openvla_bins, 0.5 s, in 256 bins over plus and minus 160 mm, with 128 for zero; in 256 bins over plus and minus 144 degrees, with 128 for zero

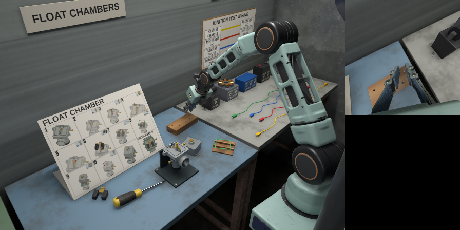R 80 -31 1301, -26 45 85, 87 -28 41, 20. Base. Camera 719, -3 -86 -52

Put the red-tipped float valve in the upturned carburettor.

128 136 133 128 128 128 38 128 128 128
